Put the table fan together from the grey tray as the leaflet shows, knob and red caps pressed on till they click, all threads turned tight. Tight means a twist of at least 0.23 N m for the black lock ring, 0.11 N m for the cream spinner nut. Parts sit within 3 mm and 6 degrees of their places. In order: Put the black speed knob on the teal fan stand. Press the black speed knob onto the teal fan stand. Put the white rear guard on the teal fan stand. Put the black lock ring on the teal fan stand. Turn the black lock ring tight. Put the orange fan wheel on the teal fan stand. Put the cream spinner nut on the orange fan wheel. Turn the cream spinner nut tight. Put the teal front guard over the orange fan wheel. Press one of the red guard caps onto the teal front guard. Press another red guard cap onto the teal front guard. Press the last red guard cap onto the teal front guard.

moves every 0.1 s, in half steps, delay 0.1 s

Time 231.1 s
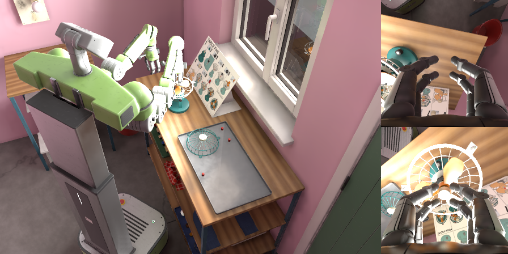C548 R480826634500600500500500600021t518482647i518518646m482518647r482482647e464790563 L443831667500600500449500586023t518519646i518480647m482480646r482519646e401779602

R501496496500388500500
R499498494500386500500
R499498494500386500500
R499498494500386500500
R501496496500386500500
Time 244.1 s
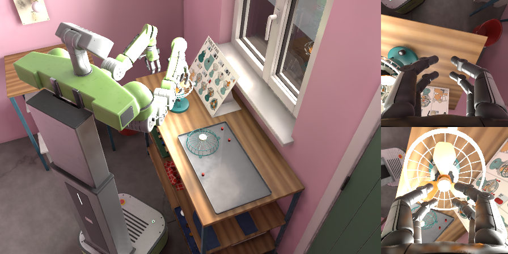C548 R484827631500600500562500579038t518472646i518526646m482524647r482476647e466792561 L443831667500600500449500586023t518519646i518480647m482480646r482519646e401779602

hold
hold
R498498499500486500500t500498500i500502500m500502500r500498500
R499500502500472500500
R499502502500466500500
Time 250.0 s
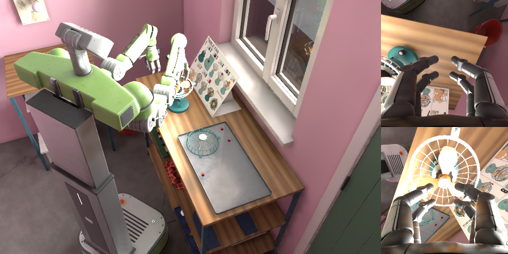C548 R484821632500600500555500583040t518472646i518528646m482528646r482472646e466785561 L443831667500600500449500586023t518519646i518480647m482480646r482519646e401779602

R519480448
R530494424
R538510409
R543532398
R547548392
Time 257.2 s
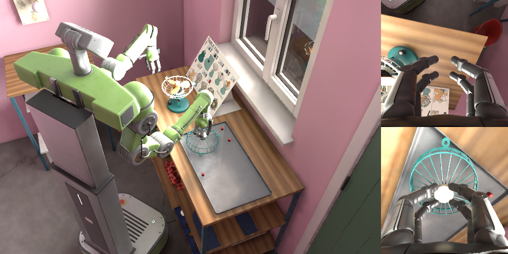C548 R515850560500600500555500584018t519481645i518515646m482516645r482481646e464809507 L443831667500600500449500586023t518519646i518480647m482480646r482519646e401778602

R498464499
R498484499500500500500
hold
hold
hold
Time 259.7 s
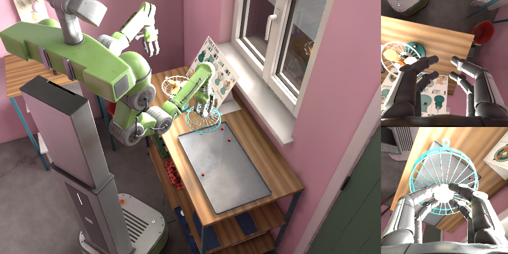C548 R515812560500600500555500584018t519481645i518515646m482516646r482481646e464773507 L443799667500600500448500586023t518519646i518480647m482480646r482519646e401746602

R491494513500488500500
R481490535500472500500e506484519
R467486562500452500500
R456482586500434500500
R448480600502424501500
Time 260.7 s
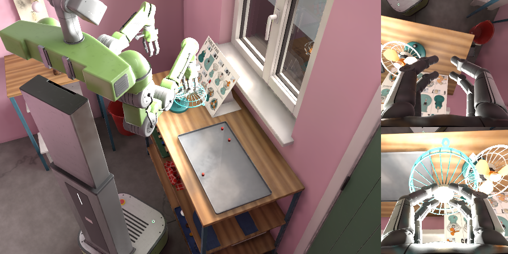C548 R494805603500600499448501585018t519481645i518515646m482516646r482481646e466760534 L443799667500600500449500586023t518519646i518480647m482480646r482519646e401746601

R447500606503420499500
R447506602504422501500
R454508589504432501500
R463506572504444501500
R475504548504460501500
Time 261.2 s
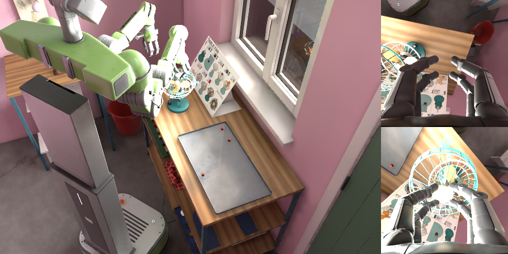C548 R482807628500600499408500539018t519481645i518515646m482516646r482481646e464751552 L443799667500600500448500586023t518519646i518480647m482480646r482519646e401746601

R485502529504474501500
R494500513503486499500
hold
hold
hold
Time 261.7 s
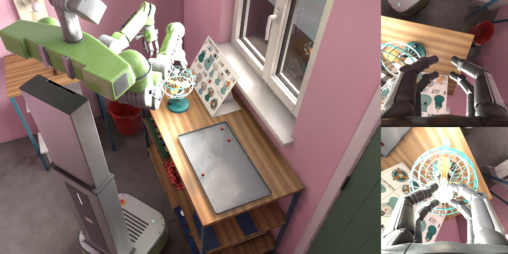C548 R479808634500600500402500522018t519481645i518515646m482516646r482481646e463747558 L443799667500600500449500586023t518519646i518480647m482480646r482519646e401746601

R499498497
R499498497
R499500497
R499514497
R498530499500502500500
R499538497
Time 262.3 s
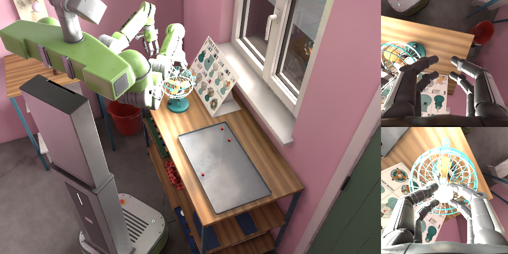C548 R479810635500600500403500523018t519481645i518515646m482516646r482481646e463747559 L443799667500600500449500586023t518519646i518480647m482480646r482519646e401746601

R499534497
R499526497503500499500
R499520497
R499518494
R499520494
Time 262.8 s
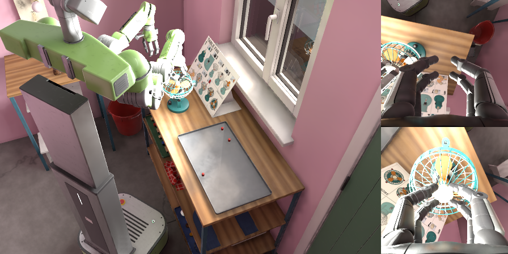C548 R479818635500600501403500523018t519481645i518515646m482516645r482481646e463751559 L443798667500600500449500586023t518519646i518480647m482480646r482519646e401746601

R501514498
R501502498
Ri501485495m501488496r501517494
Ri501485495m501488496r501517494
Rt499506498i501489496m501491497r501513496
Rt500502499i500496499m500497499r500504499
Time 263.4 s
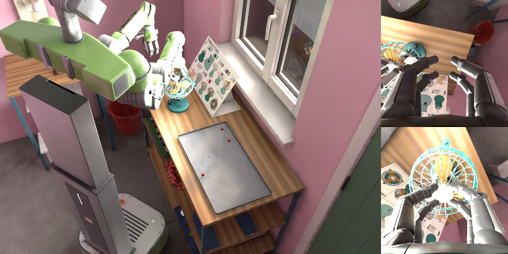C548 R479820635500600501403500523022t519480645i518517646m482518646r482479646e463752559 L443799667500600500449500586023t518519646i518480647m482480646r482519646e401746602

Rt500499500i500501500m500501500r500499500
Rt500499500i500501500m500501500r500499500
Rt500498500i500502500m500502500r500498500
Rt500498500i500502500m500502500r500498500
Rt500494500i500508500m500508500r500494500
Rt500491500i500513500m500512500r500490500
Rt500493501i500515501m500511501r500489501
Ri500513501m500506501r500489501
Ri500503501r500494501
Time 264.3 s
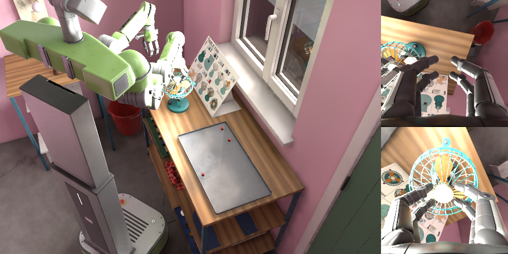C548 R479820635500600500403500523045t519470646i518532646m482530646r482468646e462752559 L443799667500600500449500586023t518519646i518480647m482480646r482519646e401746601

Rr500499500
Ri500497500r500503500
Rr500504500
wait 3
Rr500501500
R499498494
hold
hold
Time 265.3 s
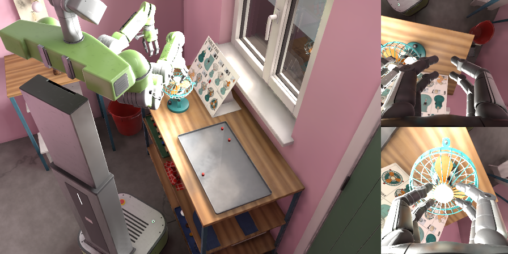C548 R479820635500600500403500523044t519470646i518530647m482530647r482470647e462753558 L443799667500600500449500586023t518519646i518480647m482480646r482519646e401746601

R501482496
R501466496499500502500
R501450496
R501440496
R498450496
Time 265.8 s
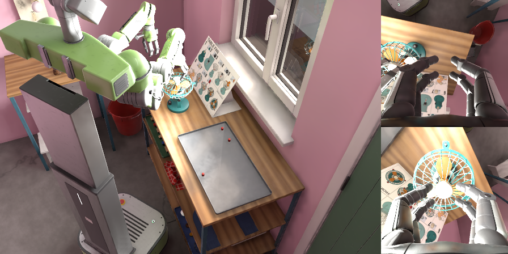C548 R480812635499600500403499523044t519470646i518530647m482530647r482470647e463749558 L443799667500600500449500586023t518519646i518480647m482480646r482519646e401746601

R498466496
R499482497
hold
hold
hold
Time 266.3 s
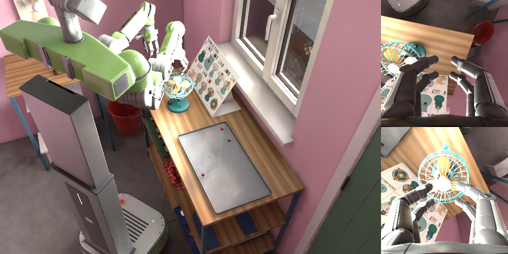C548 R479806635499600500403499523044t519470646i518530647m482530647r482470647e463747559 L443799667500600500449500586023t518519646i518480647m482480646r482519646e401746601

hold
R499498494 B504506496
B510516488
B516527478
R494502508498500499500 B522537471
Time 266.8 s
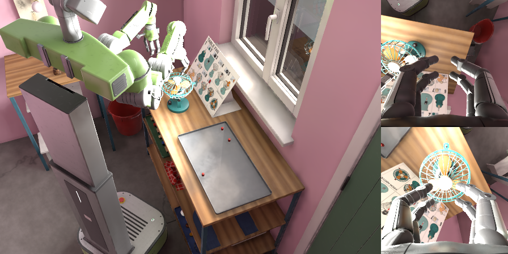C548 R482806636499600501404499527044t519470646i518530647m482530647r482470647e462746563 L446798670500600501452499588023t518519646i518480647m482480646r482519646e402746608

R493502510 B528545466
B532549462
B533551460
B533551460
B531550461
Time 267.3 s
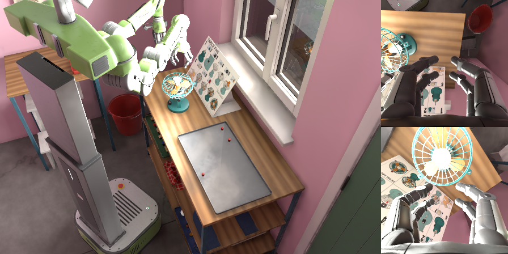C548 R487806654500600499408500540044t519470646i518530647m482530647r482470647e457746582 L457799693500600500465500594023t518519646i518480647m482480646r482519646e405746635

B528544465
B523536471
B517528479
B510518487
hold
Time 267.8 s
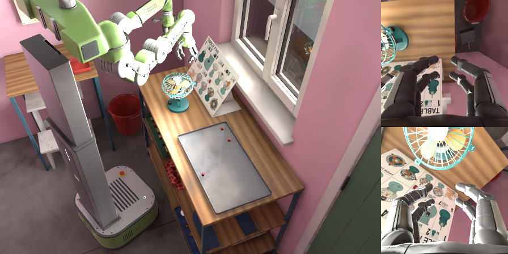C548 R493806664500600499413500549044t519470646i518530647m482530647r482470647e456747594 L467799705500600500474500597023t518519646i518480647m482480646r482519646e409746652

hold
hold
hold
hold
hold
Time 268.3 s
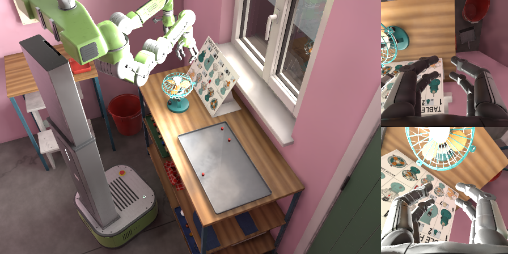C548 R493806662500600500413500549044t519470646i518530647m482530647r482470647e456746595 L467798703500600500474500597023t518519646i518480647m482480646r482519646e409746653

hold
hold
hold
hold
R502498475t499503500i500497500m500496500r500504500
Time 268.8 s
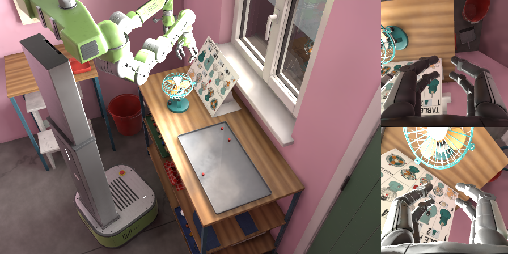C548 R493806663500600500413500549044t519470646i518530647m482530647r482470647e456746595 L466799705500600500474500597023t518519646i518480647m482480646r482519646e409746653

R504498455t499509500i500491500m500491500r500509500
R510500425501502498500m500491500
R515500399500504500500t500508498i500487497m500487497r500513497
R517506383t500501500i500499500m500498500r500502500
R519512377497504501500t500502500i500498500m500499500r500501500
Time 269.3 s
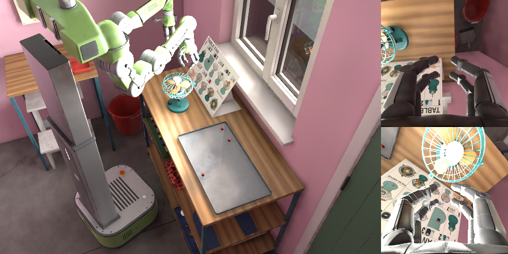C548 R496806645500600501414500551023t518480646i518519645m482519646r482481646e454754582 L467799704500600500474500597023t518519646i518480647m482480646r482519646e409746653

R517522376497504501500t500512496i500484494m500484494r500516494 L498498496
R516532380497504501500t500500501i500499501m500499501r500501501
R518542384497504501500t500504499i500494498m500493498r500507498
R517546386t500495502i500507503m500507503r500493503
R515548386497502501500t500498501e475524437
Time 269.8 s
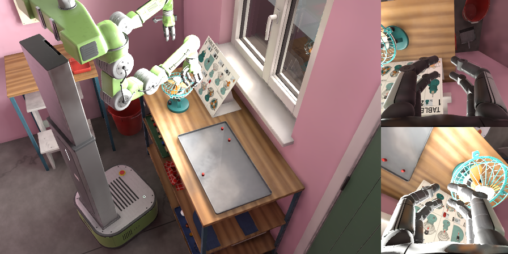C548 R501816610500600501416500554014t518484645i518514645m482513645r482487645e446765556 L467799704500600500474500597023t518519646i518480647m482480646r482519646e409746653

R516548385497504501500r500495502e473520443
R516548385i500502501e474520449
R516548385498504499500e474522456
R517548386498504499500e475518461
R516548388498504499500e478514468
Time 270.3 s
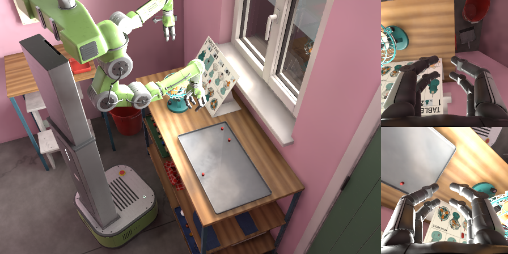C548 R505828582500600501417499556020t518482646i518518646m482517646r482483647e439770544 L467799704500600500474500597023t518519646i518480647m482480646r482519646e409746653

R515546389498504499500
R515548386498504499500
R516546388498504499500
R515548386497504501500
R515548386497504501500
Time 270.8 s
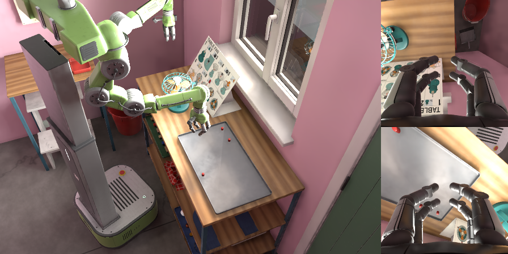C548 R510842548499600501420499559020t518482646i518518646m482517646r482483647e434775535 L467799704500600500474500597023t518519646i518480647m482480646r482519646e409746653

R516546388498504499500
R518544389
R516544392498502499500
R512540404498504499500
R510532422
